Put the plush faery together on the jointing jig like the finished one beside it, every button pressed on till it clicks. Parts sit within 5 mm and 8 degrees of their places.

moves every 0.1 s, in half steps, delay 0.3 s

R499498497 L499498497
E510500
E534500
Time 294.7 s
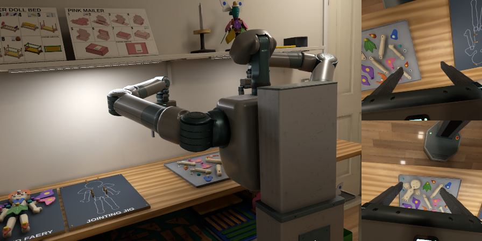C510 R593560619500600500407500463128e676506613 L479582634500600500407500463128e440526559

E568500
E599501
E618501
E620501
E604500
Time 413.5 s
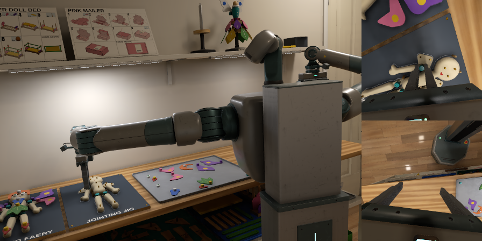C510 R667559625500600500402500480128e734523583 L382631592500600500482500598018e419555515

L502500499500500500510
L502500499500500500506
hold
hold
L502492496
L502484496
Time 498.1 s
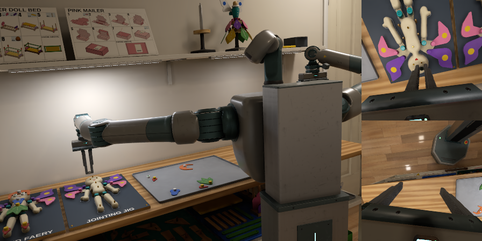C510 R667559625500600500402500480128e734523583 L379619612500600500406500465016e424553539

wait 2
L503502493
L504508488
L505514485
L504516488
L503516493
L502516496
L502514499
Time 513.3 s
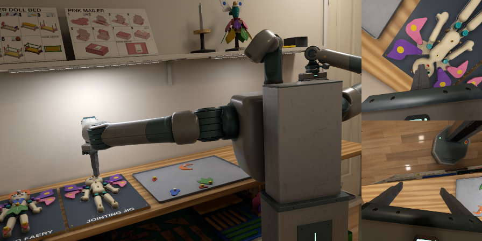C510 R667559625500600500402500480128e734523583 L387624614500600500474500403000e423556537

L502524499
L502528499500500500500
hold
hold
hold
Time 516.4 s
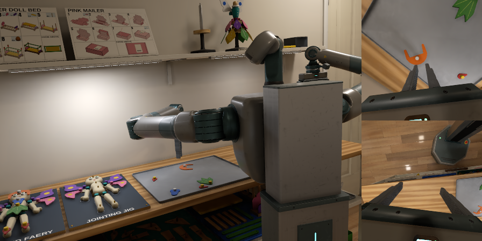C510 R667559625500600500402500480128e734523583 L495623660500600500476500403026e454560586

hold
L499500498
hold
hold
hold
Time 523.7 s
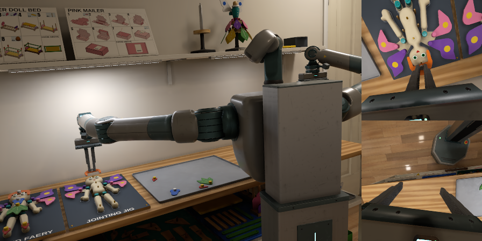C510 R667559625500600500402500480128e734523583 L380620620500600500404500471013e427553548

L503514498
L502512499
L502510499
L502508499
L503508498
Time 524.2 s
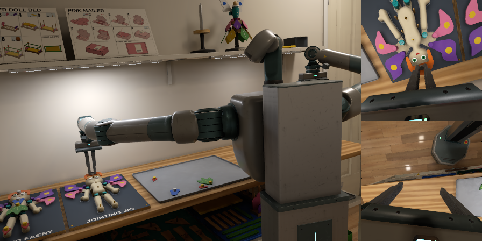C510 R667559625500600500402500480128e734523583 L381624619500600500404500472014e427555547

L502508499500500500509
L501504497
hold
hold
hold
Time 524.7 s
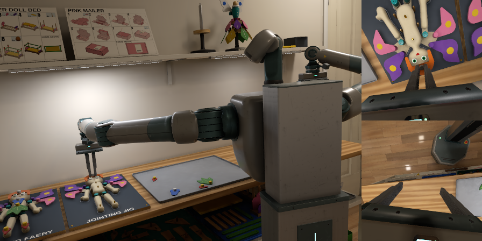C510 R667559625500600500402500480128e734523583 L381626619500600500404500472015e427556547

hold
hold
L500498496500500500490
L498498494
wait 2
L501502497
L501506497
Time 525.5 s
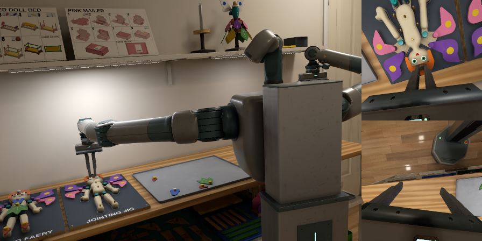C510 R667559625500600500402500480128e734523583 L380626619500600500404500472015e427556547

L501512497
L501516497
L501520497
L501522497
hold
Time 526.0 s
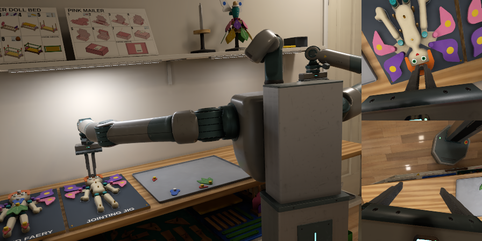C510 R667559624500600500402500480128e734522583 L380626619500600500404500472015e427556547

hold
L500510496
L501500494
L501498494
L501498494500500500510
L501498494500500500508
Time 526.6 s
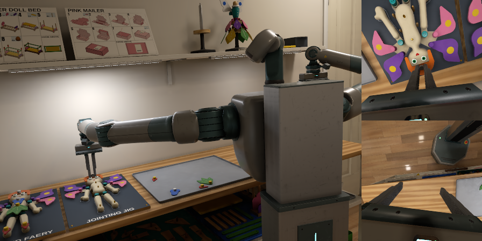C510 R667559624500600500402500480128e734523583 L380627619500600500404500472015e427557548

hold
L502498499
hold
hold
L502484499
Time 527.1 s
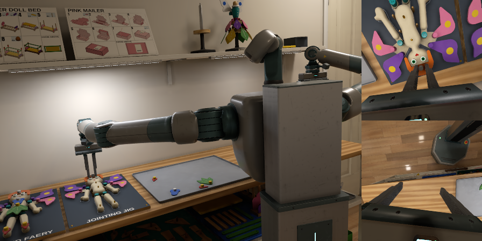C510 R667559625500600500402500480128e734523583 L380627618500600500404500472023e427556547

L508472497
L533464488500508500500e487482468
L566466477500520500500e477484439
L598476463500534500500e472490413
L618486455500544500503e474492405
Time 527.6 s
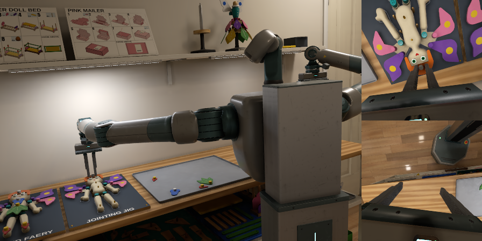C510 R667559625500600500402500480128e734523583 L380625619500600500404500472023e426556546

L634496449499552498500
L644498447499556498500
L651498446498560497500
L654498443500562496500
L654498443500562496500
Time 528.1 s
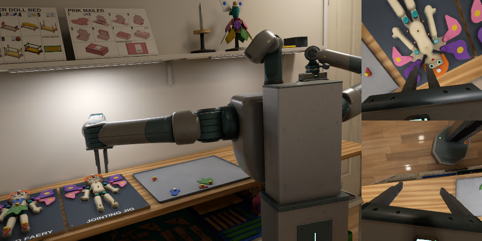C510 R667559624500600500402500480128e734523583 L399621612499600500400499496026e421553529

L654498443501562497500
L654498443499562498500
L654500443499562498500
L654500443498560497500e499496503
L652498444498560497500
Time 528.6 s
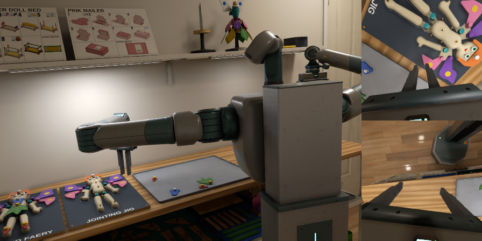C510 R667559625500600500402500480128e734523583 L431621600499600500408499539026e419552516

L653498446499562498500
L652500444499562498500
L643508448499558498500
L629522452499550498500
L594538465498536497500
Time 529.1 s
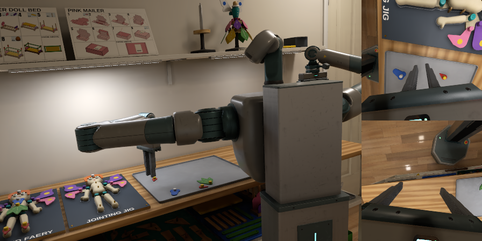C510 R667559625500600500402500480128e734523583 L463621588499600500434499575026e419552516

L554550480
L521542491
L507526496
L502508496502500499500
hold
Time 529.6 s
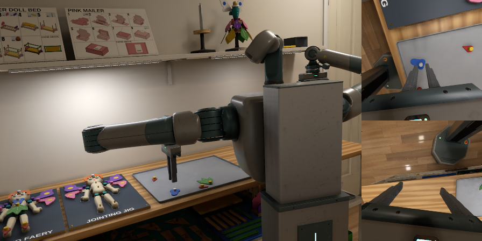C510 R667559625500600500402500480128e734523583 L487626580499600500462500592026e421557527

hold
hold
hold
hold
hold
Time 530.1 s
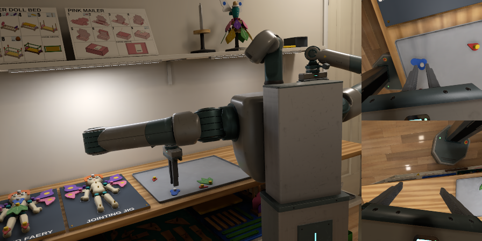C510 R667559625500600500402500480128e734523583 L488629579500600500462500593026e421558527

L499500498
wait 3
L499514498
L497528499
L497540499
L499540498
L499528498
hold
hold
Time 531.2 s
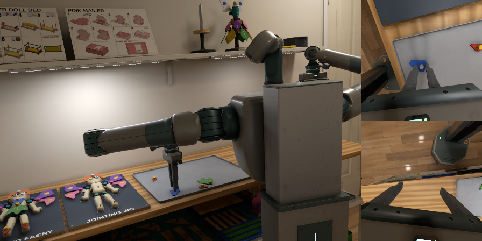C510 R667559625500600500402500480128e734523583 L487634580500600500462500593026e421560526

L501500497500500500497
L501498497500500500496
hold
L500498500500500500497
hold
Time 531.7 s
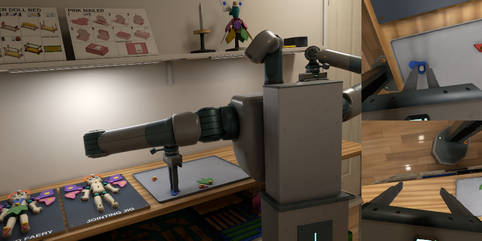C510 R667559625500600500402500480128e734523583 L487637579500600500462500593022e421561526

L500498500500500500497
L501498497
L501498497500500500497
hold
hold
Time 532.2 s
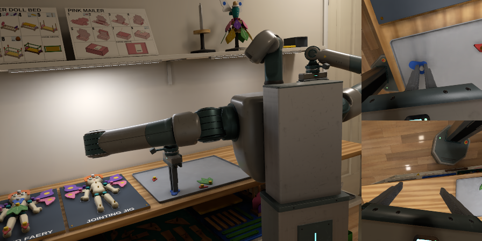C510 R667559625500600500402500480128e734523583 L487637580500600500462500593016e421561527

L499500498500500500496
L499500498500500500509
hold
L502498499500500500497
L502498499500500500509
hold
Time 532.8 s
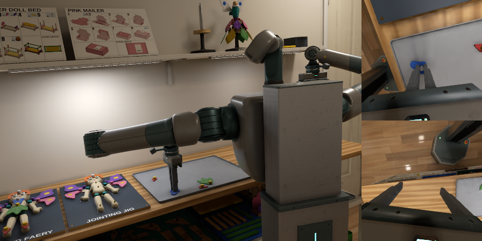C510 R667559625500600500402500480128e734523583 L487637580500600500462500593014e421561527

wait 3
L499480498
L499458498
L493424500e495464496
L479404501
L441414512500492500500
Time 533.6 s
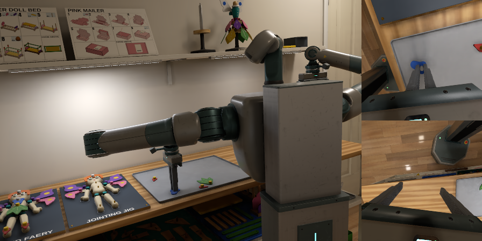C510 R667559625500600500402500480128e734523583 L487634580500600500463500593013e421560527

L400440519500484500500
L369470525500478500500
L355486530501476502500
L349496531501476502500
L349498531501476502500
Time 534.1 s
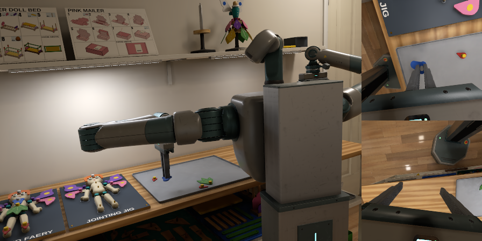C510 R667559625500600500402500480128e734523583 L476620582501600500457501590013e420553521

L349498531501476502500
L350500530502476503500
L349500531500476504500
L349500531500476504500
L350500533499476503500
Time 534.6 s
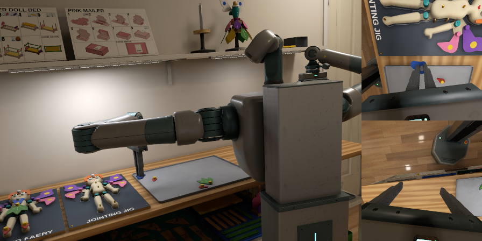C510 R667559625500600500402500480128e734523583 L444619589502600499442501582013e419551509

L351500532501476502500e499500536
L358500530501476502500
L370498527502478503500
L395498522500482504500
L423498517500488504500
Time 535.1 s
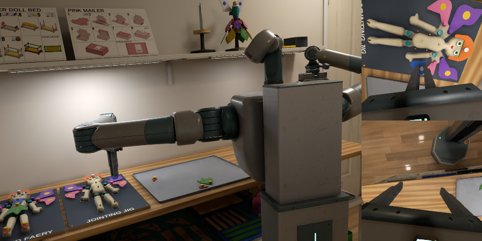C510 R667559625500600500402500480128e734523583 L412619597502600499429502570013e419551511

L456498509
hold
L496498500
hold
hold
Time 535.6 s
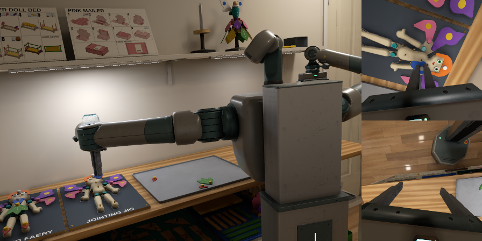C510 R667559625500600500402500480128e734523583 L393619601501600500422501562013e419552519

hold
hold
hold
hold
L503498501
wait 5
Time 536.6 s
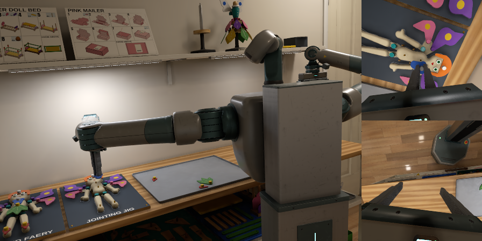C510 R667559625500600500402500480128e734523583 L393619601500600500422500562013e420552520

hold
L493502485500498500500
L486506475
L484512472
L489514479
L494516487
L498516494
L501514497
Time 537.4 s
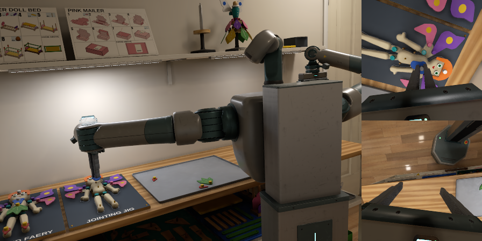C510 R667559625500600500402500480128e734523583 L391621598500600500421500561013e419552518

L502510499
L502510499
L502508499
L502508499500500500509
L502506499
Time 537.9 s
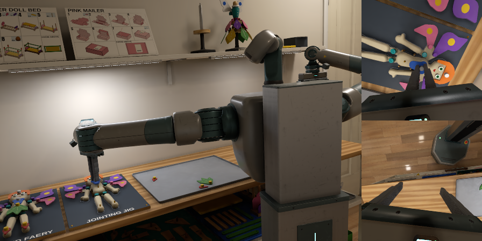C510 R667559625500600500402500480128e734523583 L391624597500600500421500561015e419553517

L502504499
hold
hold
hold
hold
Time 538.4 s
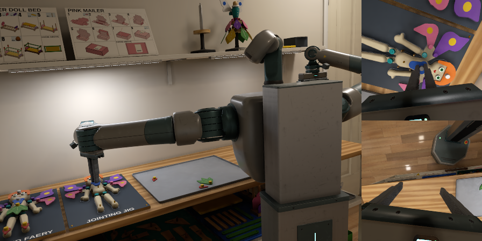C510 R667559625500600500402500480128e734523583 L391626597500600500421500561015e419553517

hold
L502502499501500502490
L502506499
L502510499
L502516499
L502518499
L501520497
hold
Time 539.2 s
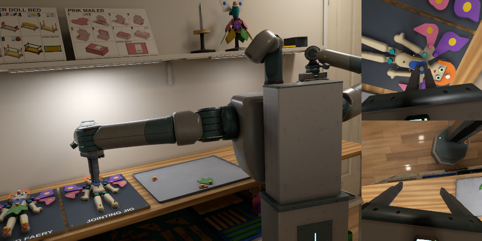C510 R667559624500600500402500480128e734523583 L391626597500600500421499561015e419553517

hold
L501508497
L501500497
L501498497
L501498497499500498510
L501498497499500498509
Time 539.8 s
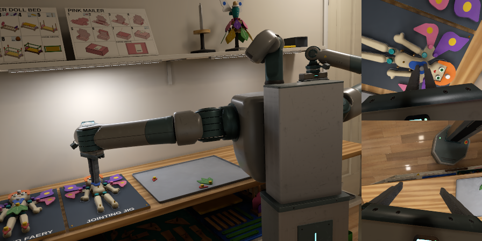C510 R667559625500600500402500480128e734523583 L391627597499600500421499561015e419553517

hold
hold
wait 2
L502484499
L509470499
L535462499501502502500
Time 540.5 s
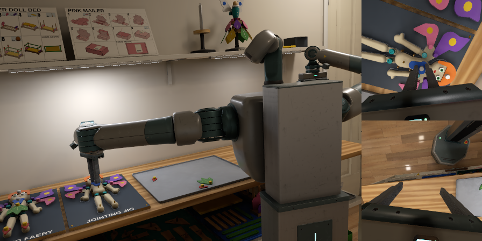C510 R667559625500600500402500480128e734523583 L391627597500600500421500561024e419553517

L570466498
L608478497500504500500
L635488496500506500503
L653494497499508498500e499494487
L660498497499508498500e499494498
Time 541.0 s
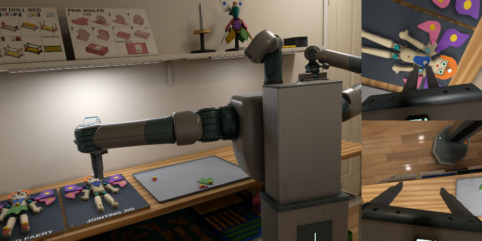C510 R667559625500600500402500480128e734523583 L398621597499600500422499562024e419552515

L660498497501506497500
L660498497501506497500
L660498497499506498500
L661498496499508498500
L661500496499508498500
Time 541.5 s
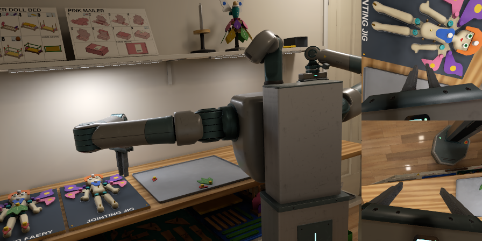C510 R667559625500600500402500480128e734523583 L429621597499600500425499566027e419551512

L661500496500508496500
L660500497500506496500e515514586
L660500497499506498500e519516600
L660498497499506498500e525512612
L660500497499508498500
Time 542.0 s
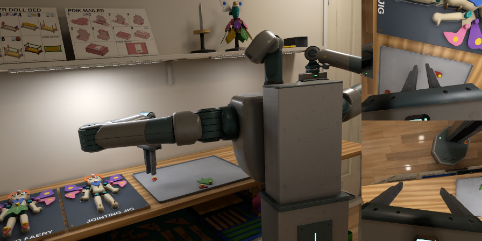C510 R667559625500600500402500480128e734523583 L463620596499600500428499570027e420553521

L658498498499508498500
L658498498499508498500
L657498496499508498500
L654502496
L642514494501506497500
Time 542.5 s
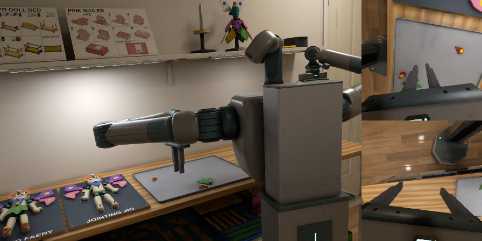C510 R667559625500600500402500480128e734523583 L497620596499600500432499573027e426557545

L623528495
L581542496501504497500
L541548497
L512538497
hold
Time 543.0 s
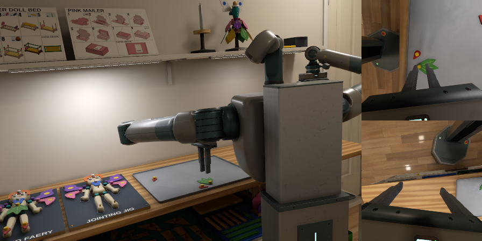C510 R667559625500600500402500480128e734523583 L527624595500600500435500576027e444563574

L499506498500500500500
L499500498
hold
hold
hold
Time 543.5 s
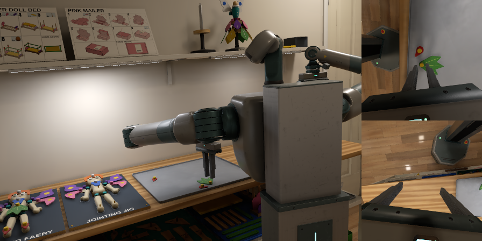C510 R667559625500600500402500480128e734523583 L530630595500600500436500576027e448568578

hold
hold
hold
L496500498
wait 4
L498512497
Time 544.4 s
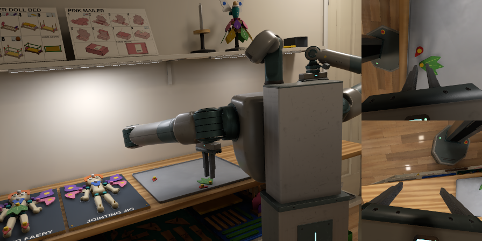C510 R667559625500600500402500480128e734523583 L530630595500600500436500576027e448568578

L498526497
L498538497
L499540498
L499528498
L499514498
Le497496499
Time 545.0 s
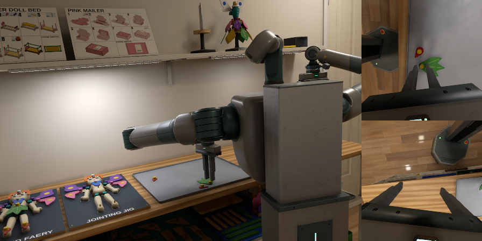C510 R667559625500600500402500480128e734523583 L530633595500600500436500576027e447570577

L500500496502500499497
hold
L499498498500500500497
hold
L500498500500500500497
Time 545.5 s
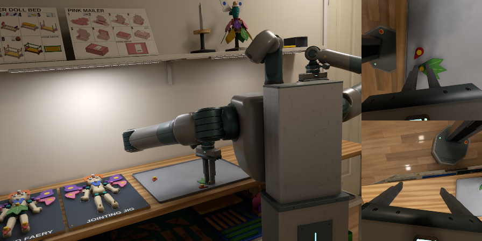C510 R667559625500600500402500480128e734523583 L530637594500600500436500576024e447572576

hold
L499498498502500499497
hold
L499500498500500500500
hold
